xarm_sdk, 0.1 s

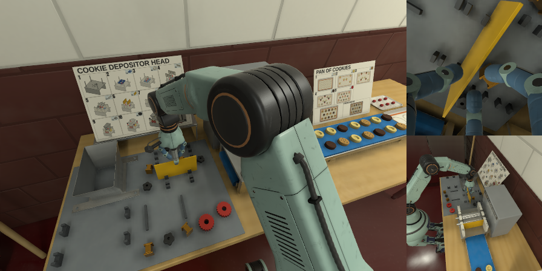R 495 170 896, -5 -1 -100, 100 1 -5, 27, tips 0 -22 146, 18 11 146, -18 10 146. Base. Camera 56 186 1437, 68 -21 -70, -29 -96 0
arm.set_servo_cartesian([494.9, 169.6, 896.2, -177.0, 0.4, 90.4])
arm.set_gripper_position(159)
arm.move_thumb(0.0, -22.2, 146.5)
arm.move_index(18.2, 10.9, 146.2)
arm.move_middle(-17.8, 10.3, 146.3)
base.move(0.0, 0.0, 0.0)

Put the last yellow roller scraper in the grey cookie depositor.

arm.set_servo_cartesian([494.8, 168.9, 880.8, -177.0, 0.4, 90.3])
arm.set_gripper_position(180)
arm.move_thumb(0.0, -23.4, 146.4)
arm.move_index(20.0, 11.9, 146.2)
arm.move_middle(-19.6, 11.3, 146.4)
base.move(-0.1, 0.0, 0.0)
